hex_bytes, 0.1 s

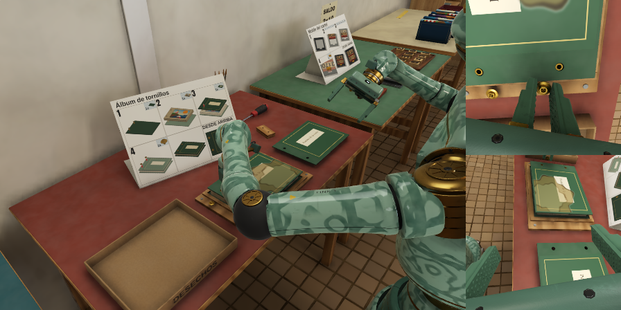R 358 526 1011, -69 55 -48, -71 -37 59, 110. L -11 663 736, 1 100 0, 53 -1 -85, 16. Base. Camera 1554, -2 57 82, 100 3 0

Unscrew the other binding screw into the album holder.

80080080080080080000079B7B38198057FE733FF7800800800
